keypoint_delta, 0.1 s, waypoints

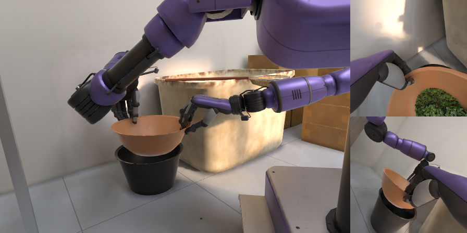R 32 331 1044, -63 75 19, -71 -66 25, 0, tips 26 67 217, 36 89 220, 6 92 219, -22 97 213, -49 93 191. L -255 330 1240, 11 96 -25, 63 -26 -73, 0, tips 27 -72 217, 37 -96 219, 7 -93 218, -22 -90 212, -49 -95 191. Camera 683, -1 25 97, 100 6 0

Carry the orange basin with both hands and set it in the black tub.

R489508510500501500494494501t505529489i499481492m501491495r500499500l500499500 L492506514499503512497501511t504475491i499515494m501507497r500501499l501499500
